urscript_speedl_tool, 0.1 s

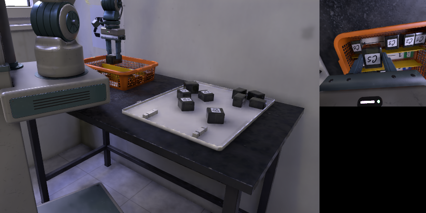R -204 239 1179, 1 100 -1, -79 1 61, 47. Base. Camera 379, 1 38 92, 100 -3 0

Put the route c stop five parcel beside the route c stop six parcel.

speedl(in_tool([-0.002, 0.009, 0.111, 0.00, 0.00, 0.00]), a=5)
rq_move(154)
set_base([0.000, 0.000, 0.00])
